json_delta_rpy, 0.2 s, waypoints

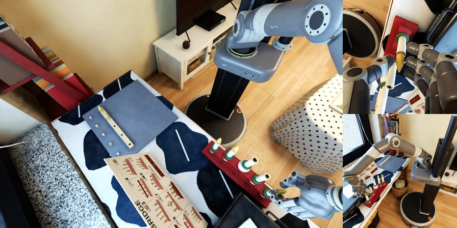R 549 393 185, -4 -20 -98, 99 10 -6, 22, tips 0 -24 176, 30 21 178, 0 22 178, -30 21 178. Base. Camera 792 99 831, -39 -30 -87, -55 83 -4

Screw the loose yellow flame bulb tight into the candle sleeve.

{"arm": {"position": {"x": 0.0, "y": 0.2, "z": -0.2}, "rotation": {"roll": 1.9, "pitch": 5.0, "yaw": 24.6}, "grip": 0.15, "thumb": {"thumb_x": 0.0, "thumb_y": 0.5, "thumb_z": -0.1}, "index": {"index_x": 0.0, "index_y": 0.3, "index_z": 0.1}, "middle": {"middle_x": 0.0, "middle_y": 0.1, "middle_z": -0.1}, "ring": {"ring_x": 0.0, "ring_y": 0.2, "ring_z": -0.1}}, "base": {"forward": 0.1, "left": 0.0, "turn_left": 0.0}}
